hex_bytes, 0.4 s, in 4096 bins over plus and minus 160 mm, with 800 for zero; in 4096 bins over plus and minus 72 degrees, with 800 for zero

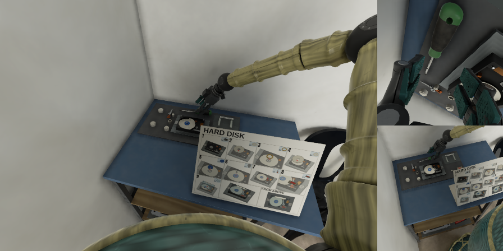R 66 611 747, -50 84 22, -7 21 -98, 60. Base. Head -8 46. Camera 700, 0 72 70, 100 0 0

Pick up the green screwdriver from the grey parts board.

8E571D7CF87476082E76D800800800800800
